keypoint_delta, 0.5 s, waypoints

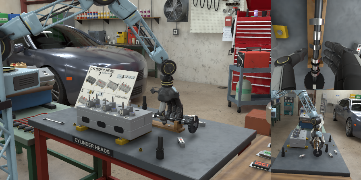R 175 464 1454, 8 99 10, 63 -13 77, 53, tips 0 -40 176, 30 37 178, 0 37 178, -30 37 178. Camera 524, 0 21 98, 100 0 0

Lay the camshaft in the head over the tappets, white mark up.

R500500500511498513489502487t500509500i500491500m500491500r500496501
